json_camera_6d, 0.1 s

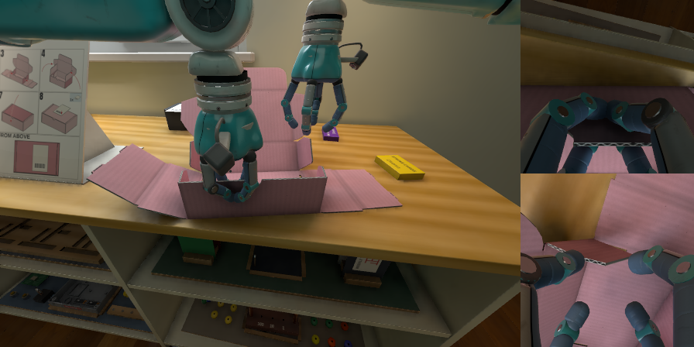R 96 -95 370, 0 86 51, -39 47 -79, 48, tips 0 -31 123, 30 0 123, 0 30 123, -30 0 123. L -39 29 288, 0 83 56, -65 42 -63, 0, tips 0 6 121, 8 0 122, 0 -7 123, -7 0 123. Base. Head 0 31. Camera 224, 0 -86 -51
{"right": {"position": [0.096, -0.095, 0.370], "rotation": [0.919, 0.197, -0.341, -0.394, 0.469, -0.791], "gripper": 0.048, "thumb": [0.000, -0.031, 0.123], "index": [0.030, 0.000, 0.123], "middle": [0.000, 0.030, 0.123], "ring": [-0.030, 0.000, 0.123]}, "left": {"position": [-0.039, 0.029, 0.288], "rotation": [0.756, 0.364, -0.544, -0.655, 0.420, -0.628], "gripper": 0.000, "thumb": [0.000, 0.006, 0.121], "index": [0.008, 0.000, 0.122], "middle": [0.000, -0.007, 0.123], "ring": [-0.007, 0.000, 0.123]}, "base": [0.000, 0.000, 0.000], "head": [-0.002, 0.541]}

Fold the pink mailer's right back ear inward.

{"right": {"position": [0.097, -0.083, 0.376], "rotation": [0.919, 0.198, -0.342, -0.395, 0.468, -0.791], "gripper": 0.039, "thumb": [0.000, -0.027, 0.122], "index": [0.023, 0.000, 0.122], "middle": [0.000, 0.023, 0.122], "ring": [-0.023, 0.000, 0.122]}, "left": {"position": [-0.039, 0.038, 0.294], "rotation": [0.759, 0.365, -0.539, -0.651, 0.417, -0.634], "gripper": 0.000, "thumb": [0.000, -0.021, 0.097], "index": [-0.030, 0.000, 0.081], "middle": [0.000, 0.032, 0.078], "ring": [0.033, 0.000, 0.078]}, "base": [0.000, 0.000, 0.000], "head": [0.000, 0.540]}
